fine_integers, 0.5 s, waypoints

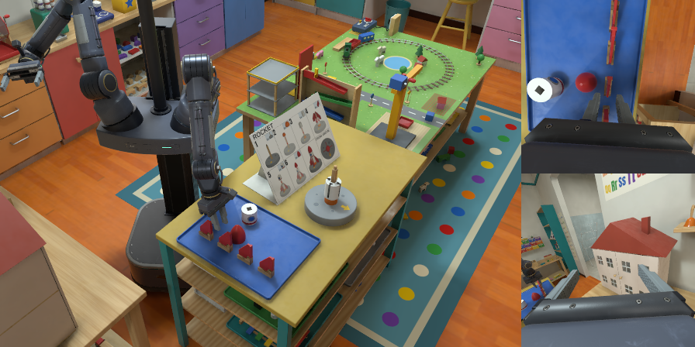R 186 -437 430, 98 18 -7, 18 -98 -10, 110. L 536 311 122, 13 19 -97, 82 -57 0, 29. Base. Camera 1674 497 1328, -76 -3 -65, -5 100 0
18582,-43698,42974,-21654,-907,-19984,11000,53645,31108,12183,-26717,-14072,-3067,2854,0,0,0

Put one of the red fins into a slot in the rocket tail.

18630,-43676,42969,-21648,-913,-19995,11000,54317,32369,6623,-26712,-14072,-3051,2854,3,-4,-4
